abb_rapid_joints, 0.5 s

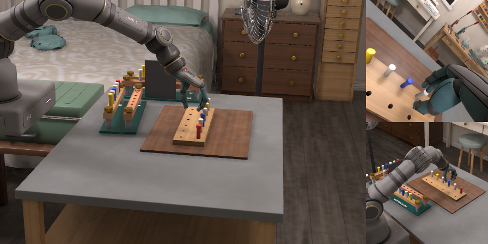R joints 19 54 47 84 -83 42 73, 625 99 96, -1 0 -100, 99 -16 -1, 28, tips 13 19 105, 18 60 106, 4 60 105. Torso joints 515. Base. Camera 834 -1588 662, -13 93 -34, 99 15 2
MoveAbsJ [19.4,53.7,47.5,84.1,-83.1,41.9,72.9], vmax, fine, tool0;
g_MoveTo 28.3;
Set_thumb [13.0,18.7,104.8];
Set_index [18.0,59.6,105.5];
Set_middle [3.6,59.6,105.4];
Set_torso [514.5];
Set_base [0.0,0.0,0.0];

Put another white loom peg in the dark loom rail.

MoveAbsJ [18.2,59.0,45.7,75.5,-82.4,41.7,68.8], vmax, fine, tool0;
g_MoveTo 28.1;
Set_thumb [12.9,18.3,104.6];
Set_index [18.0,59.5,105.5];
Set_middle [3.7,59.9,105.7];
Set_base [-0.1,0.0,0.0];
